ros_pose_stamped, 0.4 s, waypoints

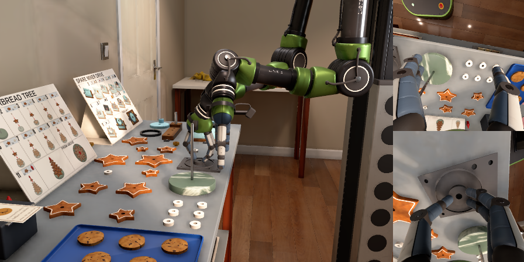R 474 27 884, 0 0 -100, -94 35 0, 23, tips 0 -19 146, 12 22 147, -12 22 147. L 409 311 982, 0 0 -100, 5 100 0, 126, tips 0 75 145, 12 -74 147, -12 -74 147. Base. Camera 448 1317 1302, 3 -97 -25, -100 -3 1
right_pose: {position: {x: 0.4741, y: 0.0271, z: 0.8837}, orientation: {x: 0.572, y: -0.821, z: -0.001, w: 0.002}}
right_gripper: {position: 0.0234}
right_thumb: {thumb_x: 0.0000, thumb_y: -0.0188, thumb_z: 0.1455}
right_index: {index_x: 0.0115, index_y: 0.0216, index_z: 0.1470}
right_middle: {middle_x: -0.0115, middle_y: 0.0218, middle_z: 0.1469}
left_pose: {position: {x: 0.4090, y: 0.3115, z: 0.9822}, orientation: {x: -0.027, y: -1.000, z: 0.001, w: 0.001}}
left_gripper: {position: 0.1261}
left_thumb: {thumb_x: 0.0000, thumb_y: 0.0752, thumb_z: 0.1454}
left_index: {index_x: 0.0115, index_y: -0.0741, index_z: 0.1465}
left_middle: {middle_x: -0.0115, middle_y: -0.0741, middle_z: 0.1466}
base: {forward: 0.0000, left: 0.0000, turn_left: 0.000}

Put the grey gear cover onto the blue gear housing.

right_pose: {position: {x: 0.4742, y: 0.0275, z: 0.8982}, orientation: {x: 0.572, y: -0.820, z: 0.000, w: 0.002}}
right_gripper: {position: 0.0087}
right_thumb: {thumb_x: 0.0000, thumb_y: 0.0051, thumb_z: 0.1345}
right_index: {index_x: 0.0115, index_y: 0.0037, index_z: 0.1401}
right_middle: {middle_x: -0.0115, middle_y: 0.0019, middle_z: 0.1399}
left_pose: {position: {x: 0.4090, y: 0.3115, z: 0.9822}, orientation: {x: -0.027, y: -1.000, z: 0.000, w: 0.001}}
left_middle: {middle_x: -0.0115, middle_y: -0.0741, middle_z: 0.1465}
base: {forward: 0.0001, left: 0.0000, turn_left: 0.000}
